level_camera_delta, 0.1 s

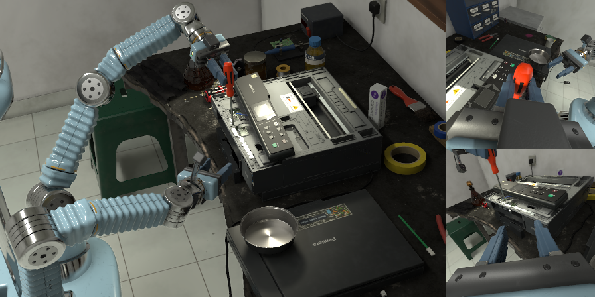R -96 1134 1377, 41 24 88, 91 0 -42, 48. L -59 1016 1604, 48 39 -79, -85 0 -52, 24. Camera 1298, -4 62 79, 100 7 0

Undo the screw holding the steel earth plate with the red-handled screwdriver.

R500500500 L500505500500503501476
